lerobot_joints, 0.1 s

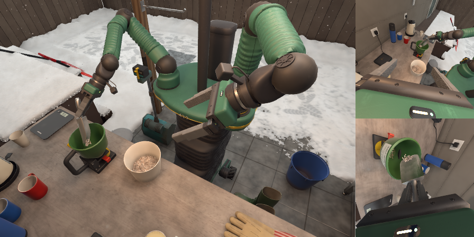R joints 102 55 104 138 71 -48 -53, 503 -351 1172, 75 -20 -63, 63 51 59, 18. L joints 31 6 3 87 51 95 84, 462 180 1383, 24 -74 -62, -94 -33 3, 110. Torso joints 724. Base. Camera 753 382 1750, -55 -43 -71, -56 83 -6
{"right_j1.pos": 102.0, "right_j2.pos": 54.8, "right_j3.pos": 104.1, "right_j4.pos": 137.9, "right_j5.pos": 71.4, "right_j6.pos": -48.5, "right_j7.pos": -53.0, "right_grip.pos": 16, "left_j1.pos": 30.5, "left_j2.pos": 6.4, "left_j3.pos": 3.0, "left_j4.pos": 86.9, "left_j5.pos": 50.6, "left_j6.pos": 95.4, "left_j7.pos": 83.5, "left_grip.pos": 100, "t1.pos": 724.4, "forward.pos": 0.0, "left.pos": 0.0, "turn_left.pos": 0.0}

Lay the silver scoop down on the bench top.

{"right_j1.pos": 107.7, "right_j2.pos": 60.9, "right_j3.pos": 101.9, "right_j4.pos": 142.6, "right_j5.pos": 57.7, "right_j6.pos": -40.2, "right_j7.pos": -59.0, "right_grip.pos": 0, "left_j1.pos": 30.6, "left_j2.pos": 6.4, "left_j3.pos": 3.0, "left_j4.pos": 87.0, "left_j5.pos": 50.6, "left_j6.pos": 95.3, "left_j7.pos": 83.5, "left_grip.pos": 100, "t1.pos": 724.5, "forward.pos": 0.0, "left.pos": 0.0, "turn_left.pos": 0.0}
